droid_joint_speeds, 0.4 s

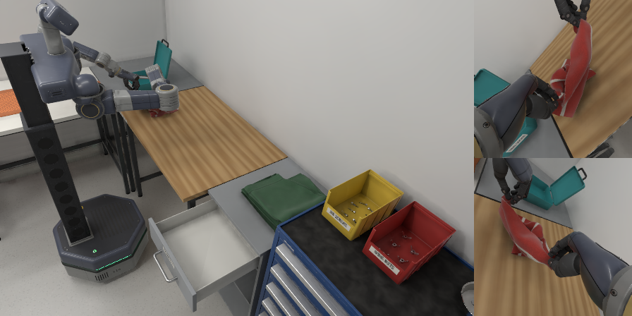R joints 17 93 -94 92 73 -48 23, 489 87 961, 11 1 -99, 51 86 6, 0, tips 16 47 121, 22 60 126, 3 56 125, -12 51 122, -28 53 109. L joints 93 97 -110 128 52 -34 42, 396 289 917, 10 2 -99, -97 23 -10, 0, tips 16 -46 122, 22 -60 127, 4 -55 125, -12 -50 122, -28 -52 109. Torso joints 550. Base. Camera -90 -1440 1857, 46 62 -63, 83 -55 8

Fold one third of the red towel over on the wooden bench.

[0.21, 0.12, 0.08, 0.16, -0.03, -0.11, 0.28, 1.00, 0.000, 0.000, 0.000, 0.000, 0.000, 0.000, 0.001, -0.003, 0.000, 0.000, 0.000, 0.000, 0.000, 0.000, 0.000, -0.24, 0.23, 0.27, -0.07, 0.35, -0.07, 0.08, 1.00, -0.001, -0.002, -0.002, -0.002, 0.003, -0.001, 0.000, 0.000, 0.000, 0.000, 0.000, 0.000, 0.000, 0.000, 0.000, 0.010, 0.000, 0.000, 0.000]
